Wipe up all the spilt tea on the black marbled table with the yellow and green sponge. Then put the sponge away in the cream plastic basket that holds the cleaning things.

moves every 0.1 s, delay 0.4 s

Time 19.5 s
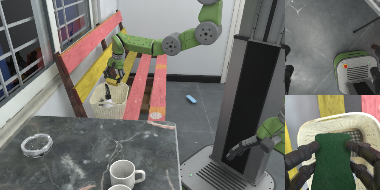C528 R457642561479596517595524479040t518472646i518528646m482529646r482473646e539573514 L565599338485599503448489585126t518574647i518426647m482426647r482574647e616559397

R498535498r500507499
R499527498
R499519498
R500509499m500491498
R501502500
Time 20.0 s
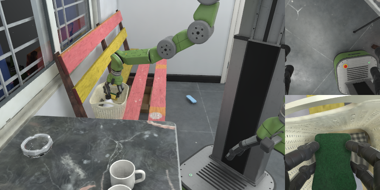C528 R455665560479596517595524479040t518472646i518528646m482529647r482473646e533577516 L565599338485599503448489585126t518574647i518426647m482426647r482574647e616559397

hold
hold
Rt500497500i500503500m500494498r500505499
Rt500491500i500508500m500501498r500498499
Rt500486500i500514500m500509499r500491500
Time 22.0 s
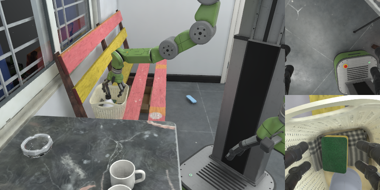C528 R456658560478596518594526479073t518455647i518545646m482545646r482454647e535578515 L565599338485599503448489585126t518574647i518426647m482426647r482574647e616559397

R505459501
R504468501
R503477501
R502487501
hold
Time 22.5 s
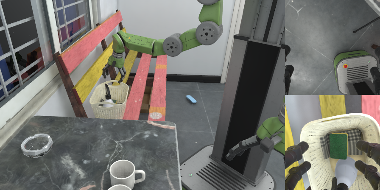C528 R458634561478596518594526479073t518455647i518545646m482545646r482454647e540574514 L565599338485599503448489585126t518574647i518426647m482426647r482574647e616559397

Re499493500 Le500501500
hold
hold
hold
hold
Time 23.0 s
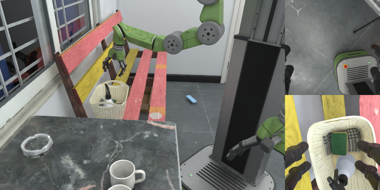C528 R459626561478596517594525479073t518455647i518545646m482545646r482454647e540571514 L565599338485599503448489585126t518574647i518426647m482426647r482574647e616559397

hold
hold
hold
hold
hold
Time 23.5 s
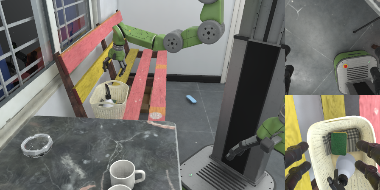C528 R459626561478596517595525479073t518455647i518545646m482545646r482454647e540569514 L565599338485599503448489585126t518574647i518426647m482426647r482574647e616559397

hold
hold
hold
hold
hold
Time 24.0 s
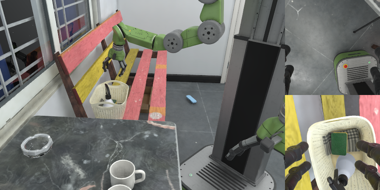C528 R459626561478596517595525479073t518455647i518545646m482545646r482454647e540569514 L565599338485599503448489585126t518574647i518426647m482426647r482574647e616559397

hold
hold
hold
hold
hold
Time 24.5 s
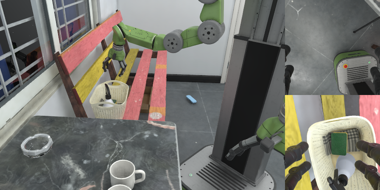C528 R459626561478596517595525479073t518455647i518545646m482545646r482454647e540569514 L565599338485599503448489585126t518574647i518426647m482426647r482574647e616559397

done
